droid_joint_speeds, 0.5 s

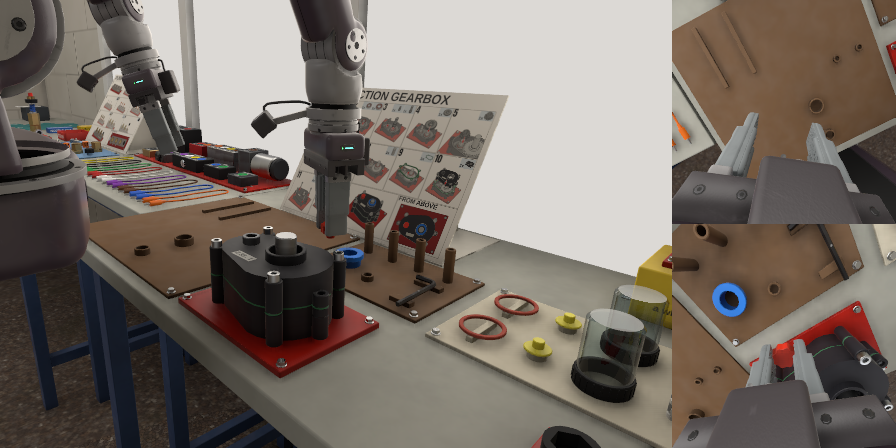R joints -4 21 30 100 0 29 26, 429 -165 979, 1 0 -100, -37 -93 0, 23. L joints 9 -7 38 118 35 22 -77, 374 192 1047, 24 -17 -95, -59 -80 -1, 57. Torso joints 777. Base. Camera 13 -607 1168, 66 69 -30, 73 -69 3

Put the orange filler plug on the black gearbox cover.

[-0.25, -0.57, 0.08, 0.59, 0.00, -0.10, 0.25, 1.00, 0.00, 0.01, 0.00, -0.01, 0.00, 0.00, 0.00, 0.40, 0.000, 0.000, 0.000, 0.000]
